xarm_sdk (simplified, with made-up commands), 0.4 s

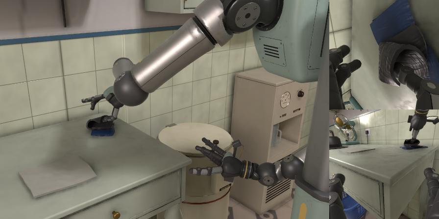R 232 242 859, 55 82 12, 83 -56 4, 126, tips 0 -76 144, 23 102 130, 0 74 147, -23 103 129. L 618 489 913, 37 52 -77, -65 -45 -62, 51, tips 0 23 145, 23 -63 148, 0 -46 146, -23 -86 142. Camera -634 701 1393, 87 -34 -34, -37 -93 0
right.set_servo_cartesian([232.4, 242.4, 859.0, 18.7, -82.6, -142.7])
right.set_gripper_position(850)
right.move_thumb(0.0, -75.8, 144.4)
right.move_index(23.0, 101.7, 130.1)
right.move_middle(0.0, 74.0, 147.0)
right.move_ring(-23.0, 102.6, 129.2)
left.set_servo_cartesian([617.7, 489.1, 912.7, -141.3, 9.7, -47.4])
left.set_gripper_position(342)
left.move_thumb(0.0, 22.8, 144.9)
left.move_index(23.0, -62.8, 148.5)
left.move_middle(0.0, -45.6, 146.4)
left.move_ring(-23.0, -86.5, 141.7)

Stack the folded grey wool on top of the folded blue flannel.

right.set_servo_cartesian([232.5, 242.4, 859.1, 18.7, -82.6, -142.7])
right.move_thumb(0.0, -75.9, 144.3)
right.move_index(23.0, 104.1, 127.4)
right.move_middle(0.0, 74.3, 147.2)
right.move_ring(-23.0, 102.2, 129.1)
left.set_servo_cartesian([612.3, 493.7, 914.8, -141.2, 9.8, -47.4])
left.move_thumb(0.0, 23.0, 144.9)
left.move_index(23.0, -58.4, 148.5)
left.move_middle(0.0, -45.9, 146.3)
left.move_ring(-23.0, -87.7, 141.0)
